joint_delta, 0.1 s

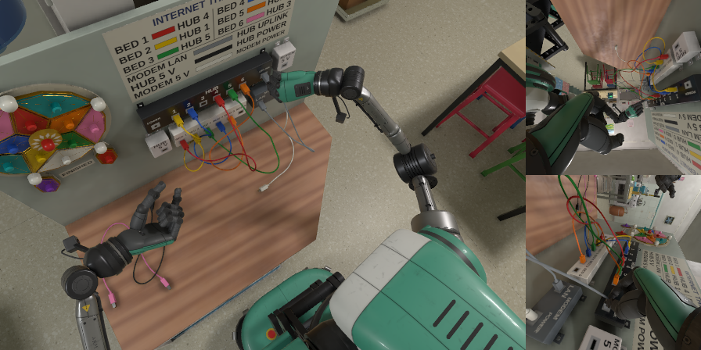R joints 82 39 -38 91 -105 63 106, 676 -144 359, 87 1 -50, -1 100 0, 0, tips 16 43 124, 17 55 126, 6 44 64, -10 41 57, -22 41 52. L joints 106 82 -73 98 -22 68 -29, 507 239 440, 50 -80 33, 29 51 81, 17, tips 15 -25 125, 16 -69 125, 6 -43 74, -10 -40 66, -21 -39 60. Torso joints 194. Base. Camera 238 261 1099, 28 -29 -92, -55 -83 9

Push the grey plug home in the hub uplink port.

R503492496479494493489500t506541474i509457471m500501498r499501499l500500499 L499494499493498501499501t501501500i500500500m500500499r500500499l500500500
